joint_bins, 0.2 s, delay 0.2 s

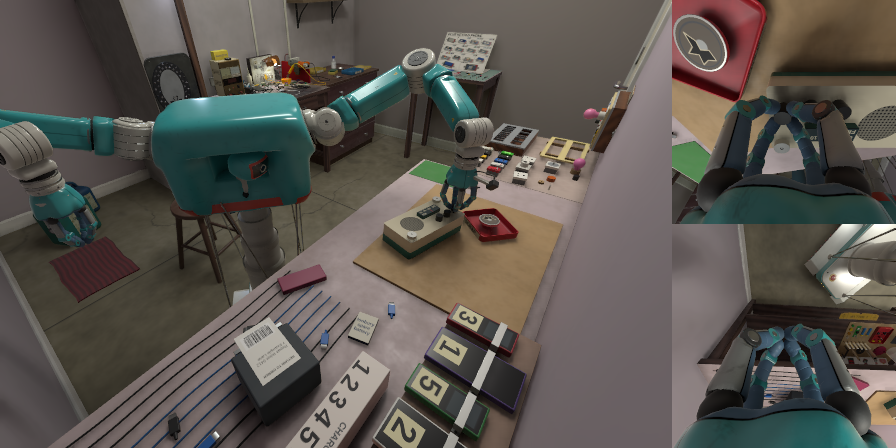R joints 106 90 -84 124 113 -88 -33, 369 -318 177, 0 1 -100, 3 100 1, 5, tips 0 -9 124, 9 0 124, 0 9 123, -9 0 123. L joints 43 121 -58 104 -65 69 -23, 312 599 93, 1 0 -100, 93 -36 1, 14, tips 0 13 122, 15 0 122, 0 -15 123, -13 0 122. Torso joints 337. Base. Camera 984 138 598, -79 13 -60, 18 98 -2

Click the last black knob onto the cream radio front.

128 128 128 128 128 128 128 8 128 128 128 128 128 128 128 128 128 128 128 128 128 127 128 128 128 128 128 0 128 126 127 125 128 126 128 130 127 131 128 126 128 128 128 128
